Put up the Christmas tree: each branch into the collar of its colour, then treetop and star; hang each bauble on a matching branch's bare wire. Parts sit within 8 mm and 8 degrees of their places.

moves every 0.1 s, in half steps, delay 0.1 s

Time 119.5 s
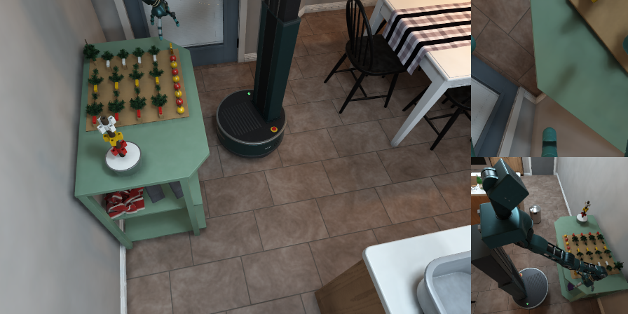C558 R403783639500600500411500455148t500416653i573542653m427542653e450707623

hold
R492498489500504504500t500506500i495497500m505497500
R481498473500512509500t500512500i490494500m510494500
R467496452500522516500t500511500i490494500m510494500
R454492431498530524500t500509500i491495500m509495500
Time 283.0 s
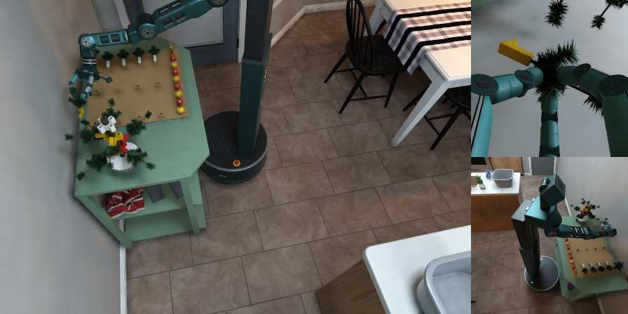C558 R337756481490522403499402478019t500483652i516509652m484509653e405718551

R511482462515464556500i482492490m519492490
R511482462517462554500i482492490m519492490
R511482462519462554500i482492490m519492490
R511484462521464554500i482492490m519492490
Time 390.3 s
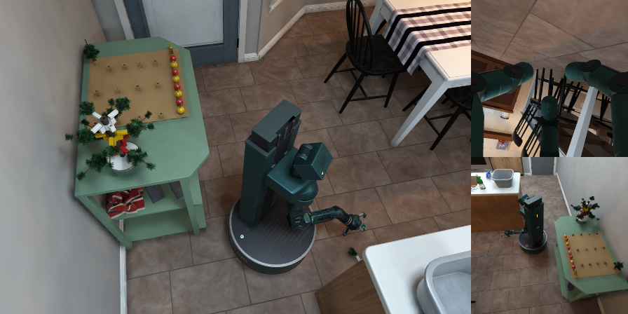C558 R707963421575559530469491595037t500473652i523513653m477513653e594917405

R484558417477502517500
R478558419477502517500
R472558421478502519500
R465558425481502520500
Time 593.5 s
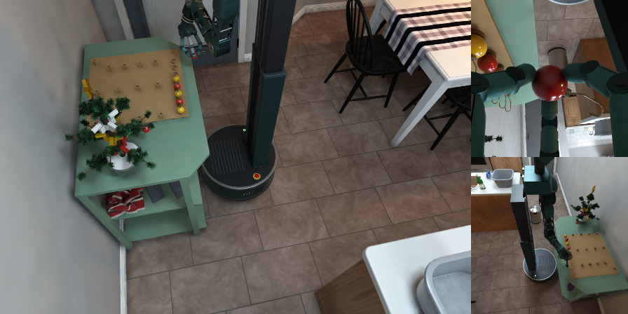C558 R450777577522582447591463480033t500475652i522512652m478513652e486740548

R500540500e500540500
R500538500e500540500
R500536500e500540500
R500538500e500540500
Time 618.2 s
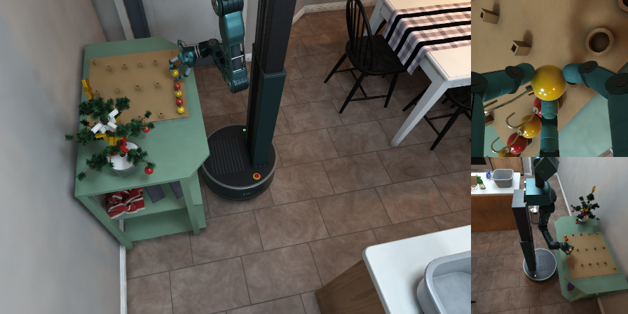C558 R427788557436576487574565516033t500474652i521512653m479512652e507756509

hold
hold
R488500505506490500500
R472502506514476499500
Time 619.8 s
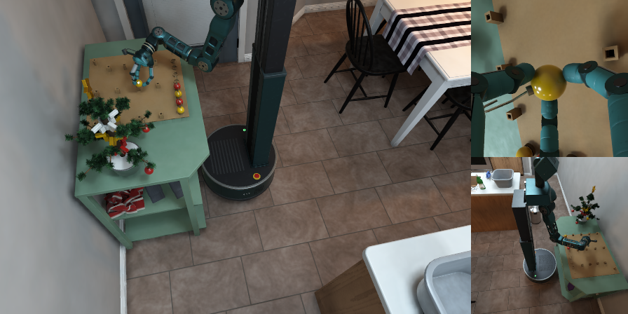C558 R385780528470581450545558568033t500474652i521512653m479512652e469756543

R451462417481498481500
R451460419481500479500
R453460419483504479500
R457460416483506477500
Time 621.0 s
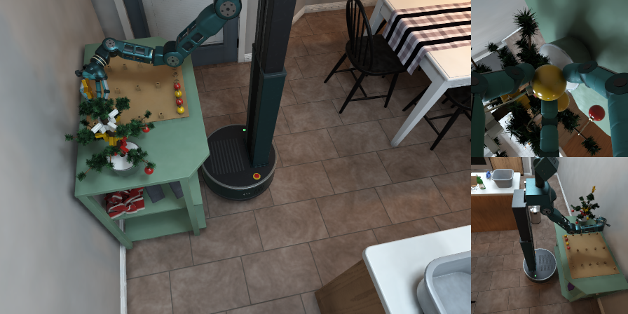C558 R357754470501565424577548542033t500474652i521512653m479512652e435735527

R478484401499500510500
R484494399503494520500
R492506404506492526500
R499518414508492528500
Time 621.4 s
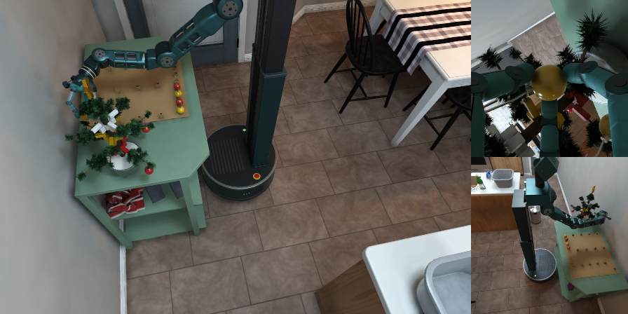C558 R352750449499564423574553543033t500474652i521512653m479512652e429727516

R504522438505494522500
R506516462503498514500
R503510484500500506500
hold
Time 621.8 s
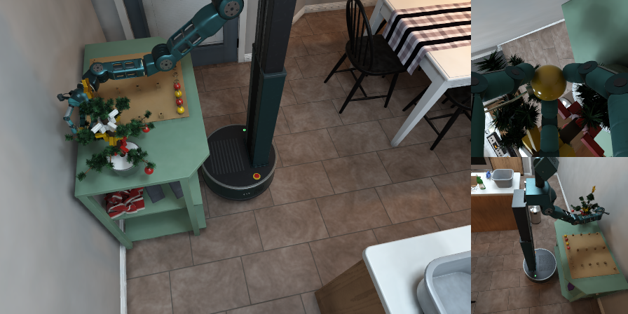C558 R352754434492567426563561548033t500474652i521512653m479512652e430724508

R500500500
hold
R502500498
R503504488498500504500
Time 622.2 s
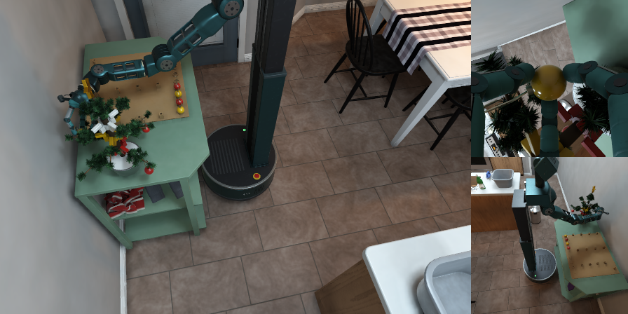C558 R352755434491566426562562548033t500474652i521512653m479512652e430724508

R505510478t500508497i489493495m510493495
R504514474498502504500
R503512476
R503518486i489493495m510493496
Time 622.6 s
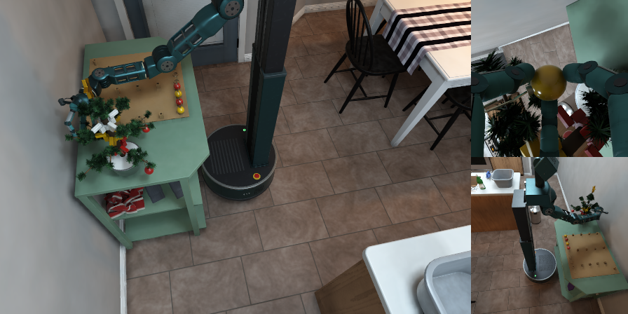C558 R353756430489565425561564547033t500474652i521512653m479512652e431724506

R500518496i489493495m510493496
R500518502502500498500i489493495m510493496
R498516504504500498500i489493495m510493495
Ri489493495m510493495
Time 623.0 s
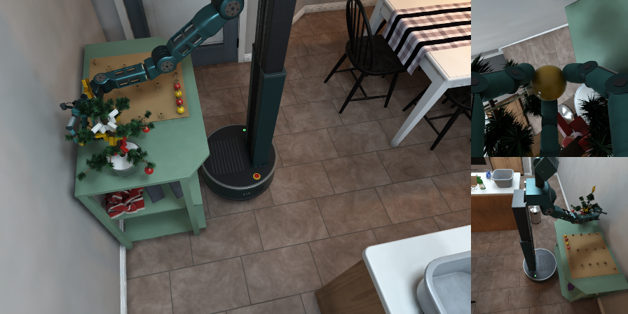C558 R353760428489566425561564547033t500474652i521512653m478512652e430723505

Ri489493495m510493495
Ri489493495m510493496
Ri489493495m510493496
Rt500506498i492495497m508494497
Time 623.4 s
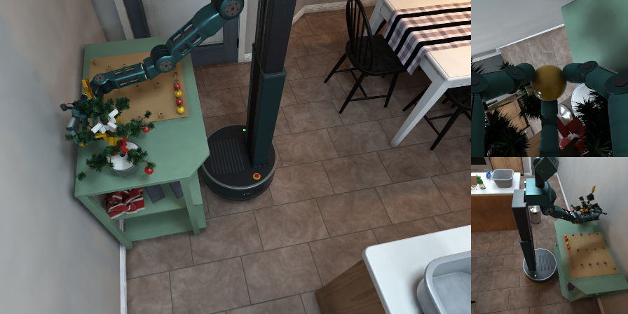C558 R353761428489566426561563548033t500474652i521512653m479512652e430722505

Rt500502499i497498499m503498499
Rt500499500i501500500m499500500
Rt500499500i501501500
Rt500498500i501501500m499501500
Rt500498500i502501500m498501500
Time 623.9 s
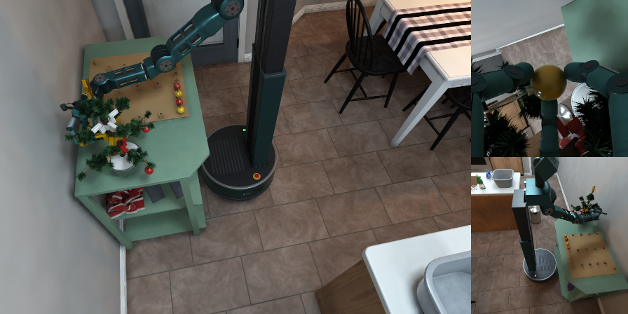C558 R353761428489567426561563548036t500473652i522513653m477513653e430722505

Rt500494500i506503500m495503500
Rt500493500i508504499m493504499
Rt500495500
Rm497502500
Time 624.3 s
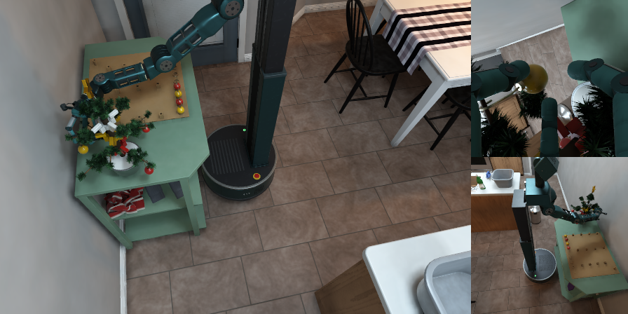C558 R353761428489567426561563548047t500467652i527516653m473516653e430722505

hold
R500496504
R501492510
R503490514
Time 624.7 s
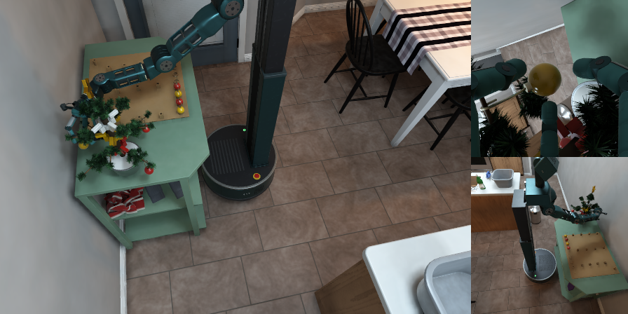C558 R353761428489567426561563548053t500465652i531518652m470517652e430723505

R503486516
R503480522
R504476526
R503478524
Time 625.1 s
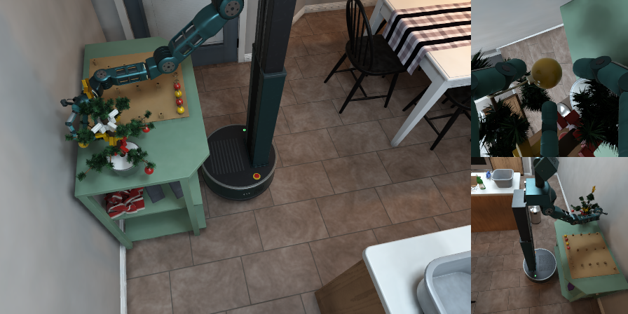C558 R353758432489567426561563548053t500465652i531518652m470517653e432727507

R503480520
R501488512
hold
hold
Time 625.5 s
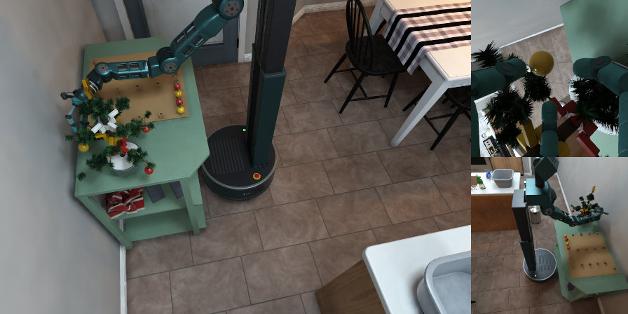C558 R354754437489566426561563548053t500465652i531518652m470517653e433729510

hold
hold
hold
hold
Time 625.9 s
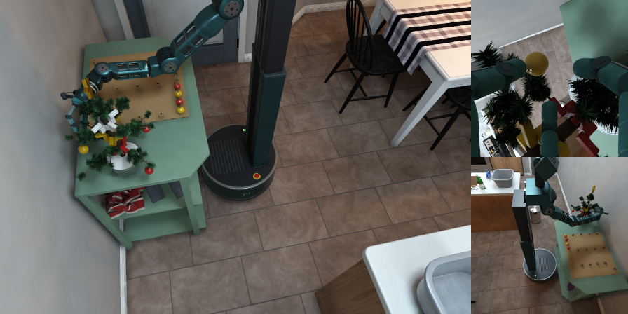C558 R354754436489567426561563548053t500465652i531518652m470517653e433729510

hold
hold
hold
hold
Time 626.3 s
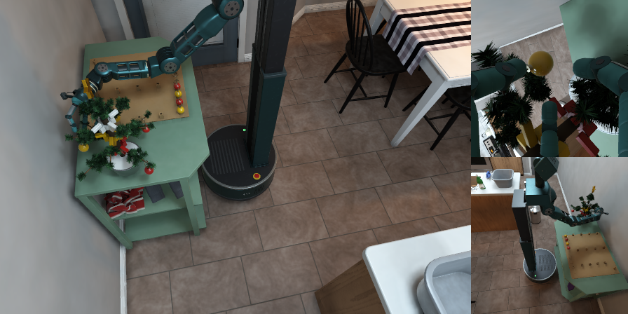C558 R354754436489566426561563548053t500465652i531518652m470517653e433729510

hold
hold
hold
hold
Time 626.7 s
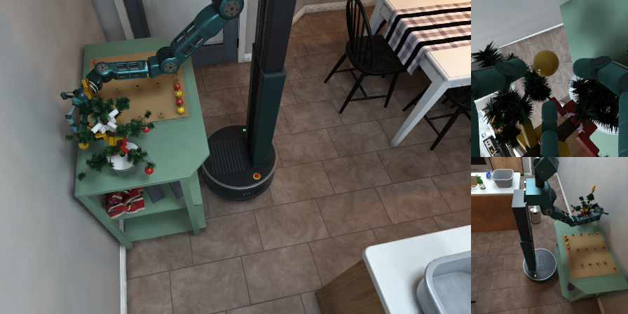C558 R354754436489566426561563548053t500465652i531518652m470517653e433729510

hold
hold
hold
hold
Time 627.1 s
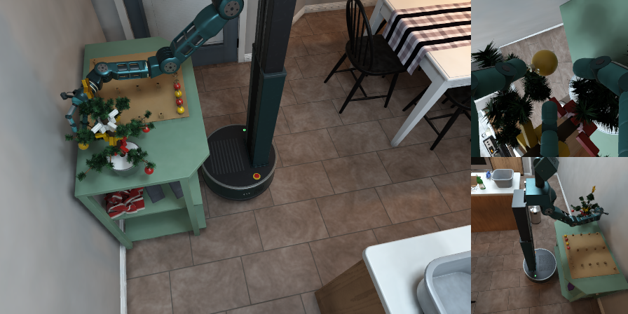C558 R354754436489566426561563548053t500465652i531518652m470517653e433729510

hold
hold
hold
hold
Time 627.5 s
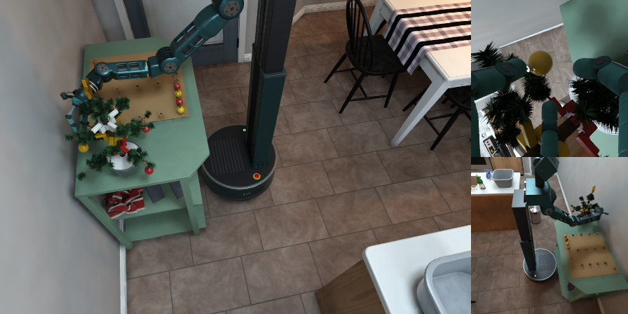C558 R354754436489566426561563548053t500465652i531518652m470517653e433729510

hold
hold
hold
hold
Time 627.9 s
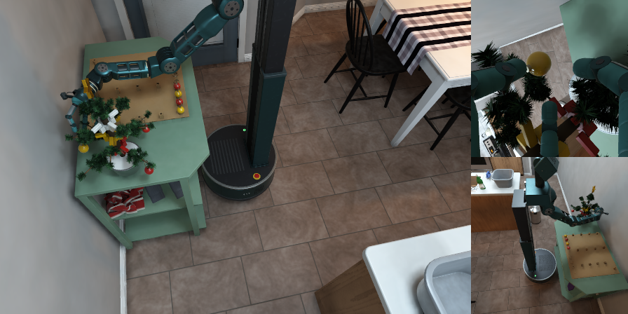C558 R354754436489566426561563548053t500465652i531518652m470517653e433729510

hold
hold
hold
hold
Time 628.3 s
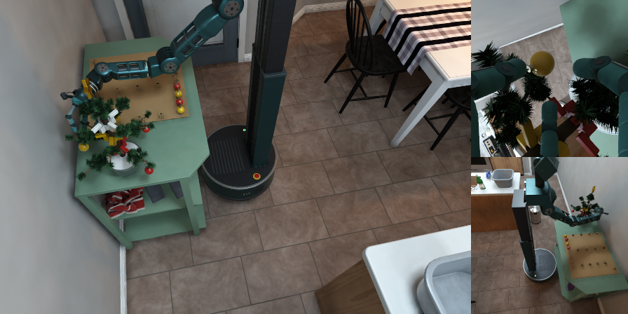C558 R354754436489566426561563548053t500465652i531518652m470517653e433729510

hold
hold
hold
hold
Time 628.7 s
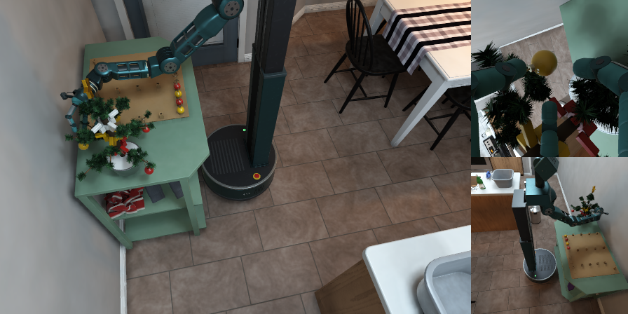C558 R354754436489566426561563548053t500465652i531518652m470517653e433729510

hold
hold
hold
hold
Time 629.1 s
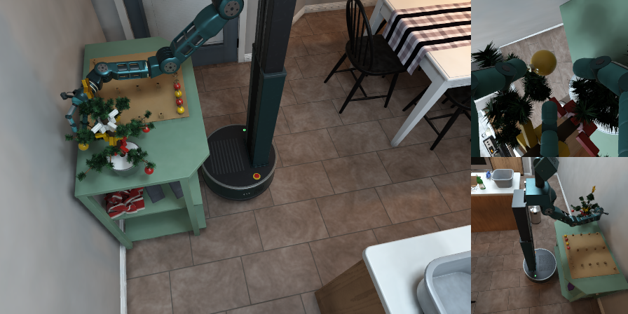C558 R354754436489566426561563548053t500465652i531518652m470517653e433729510

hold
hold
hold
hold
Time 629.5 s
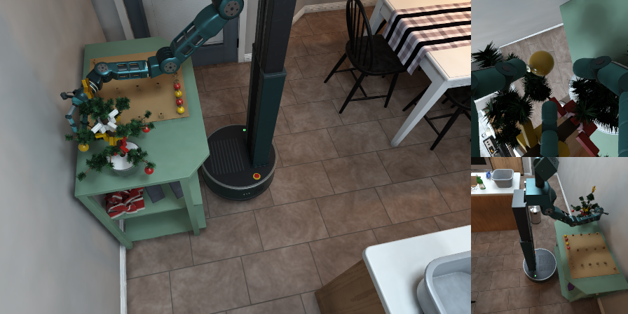C558 R354754436489566426561563548053t500465652i531518652m470517653e433729510

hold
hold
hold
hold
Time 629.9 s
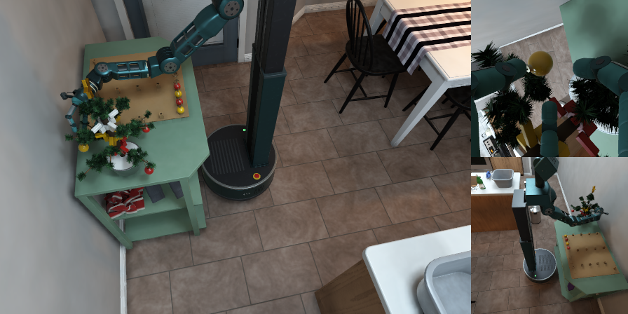C558 R354754436489566426561563548053t500465652i531518652m470517653e433729510

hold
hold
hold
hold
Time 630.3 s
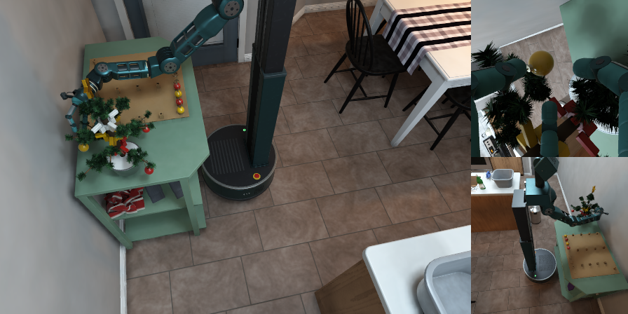C558 R354754436489566426561563548053t500465652i531518652m470517653e433729510

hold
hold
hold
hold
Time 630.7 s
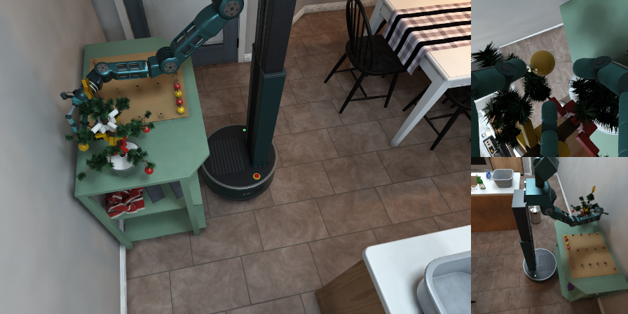C558 R354754436489566426561563548053t500465652i531518652m470517653e433729510

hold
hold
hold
R489488515500502502500t500504500i497498500m503498500
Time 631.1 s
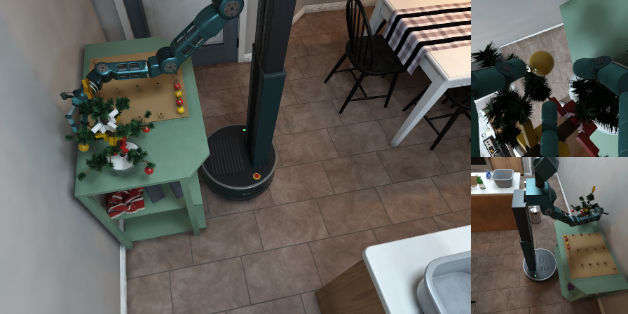C558 R354754436489566426561563548053t500465652i531518652m470517653e433729510

R478476531500504506500t500502500m504498499
R473468558503498518500t500506498i493496498m508495497
R479468579508490530500t500501500i498499500m501499500
R492476595512486535500t500502500i498499500m502499500
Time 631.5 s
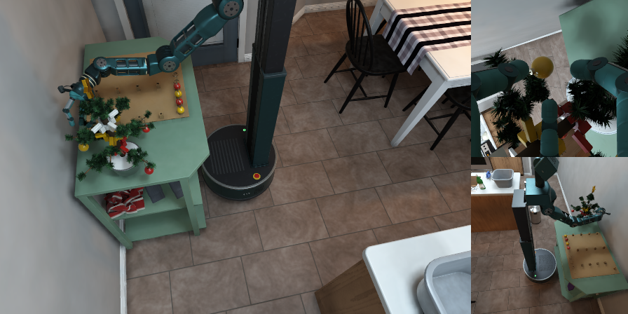C558 R350750443485566427557566548045t500468652i527516652m474515651e432729513

R506484602512484537500t500499501i501501501m498501501
R520498601510486529500m498501501
R530510598507492518500
R540522594504496504500
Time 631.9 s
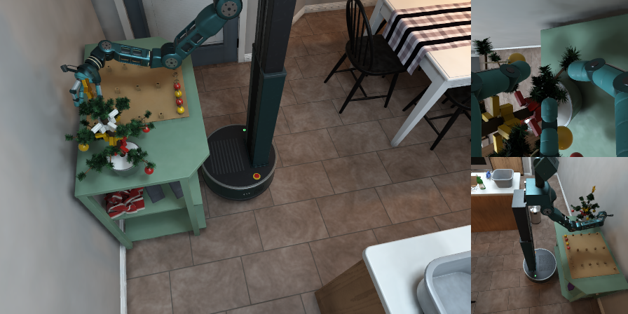C558 R350746465475567431534573559044t500469652i526515652m474515652e435735524

R546528589502500494500
R551532585499504488500
R557532581497508484500
R563532578497508482500
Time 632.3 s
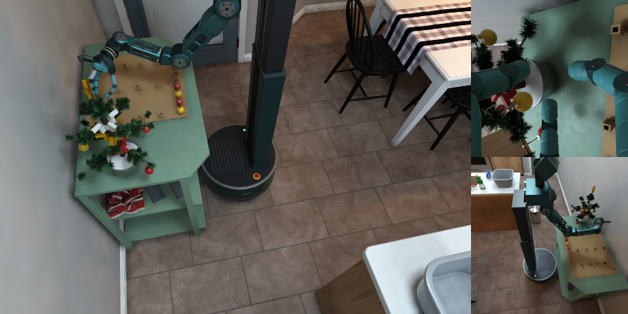C558 R360752485475569432534572560045t500469652i526515652m473516652e444743533

R567532576499508484500
R569530574499510484500
R571528572499510484500
R572528570501510486500
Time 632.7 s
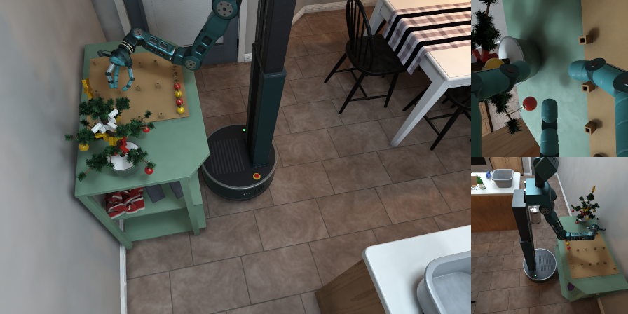C558 R375759502478570432547568556045t500469652i526515652m473516653e457751539

R574528568505512486500
R576528565507514486500
R576528563507514486500
R578528563509516485500
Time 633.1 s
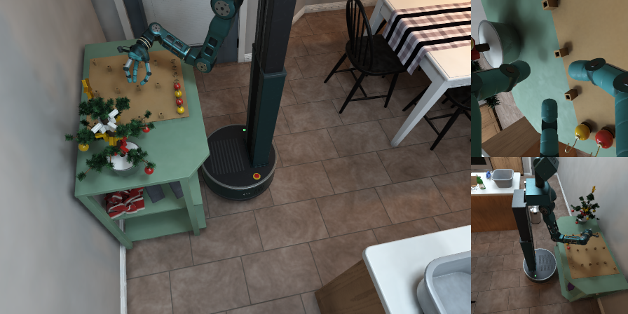C558 R391765517479574436559562552045t500469652i526515652m473516653e471756541

R578528563513518485500
R580528561513522485500
R580530559515526483500
R582530557515530479500
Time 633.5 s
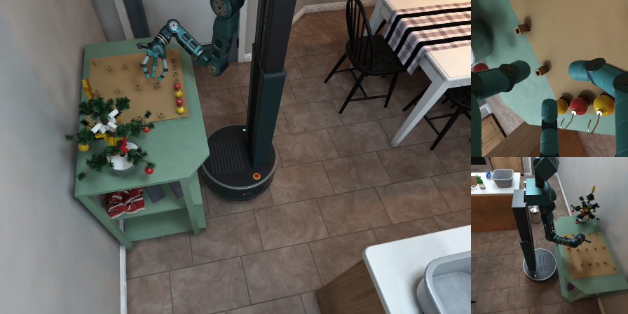C558 R408771531478581445572551547045t500469652i526515652m473516653e485760539

R582530555513532479500
R577530551511538479500
R569530548511540479500
R550528537511532483500
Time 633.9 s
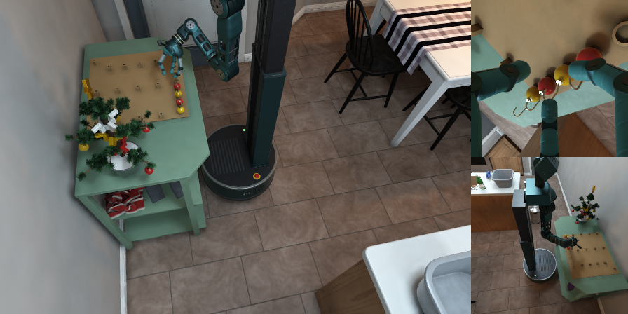C558 R426778544478588458588536530045t500469652i526515652m473516653e497760531

R528524526509520489500
R511514515506510496500
hold
hold
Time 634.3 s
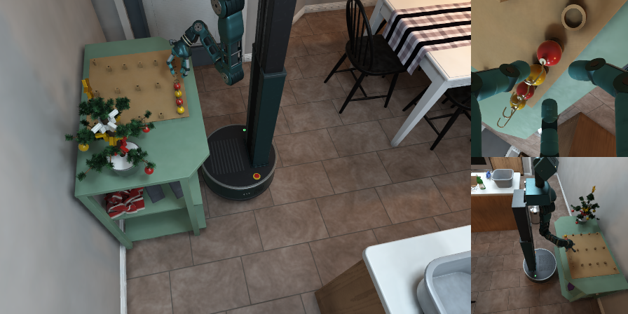C558 R434782550479592467595527516045t500469652i526515652m473516653e501760525

hold
R494518494
R489538487
R487548483
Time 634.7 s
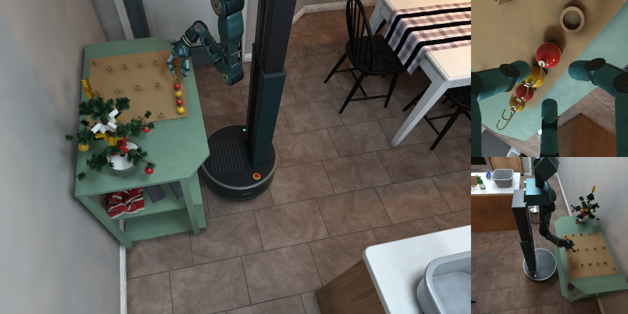C558 R433784550479592467595527516045t500469652i526515652m473516653e502760525

R487550481
R489544483
R491536487
R494526492
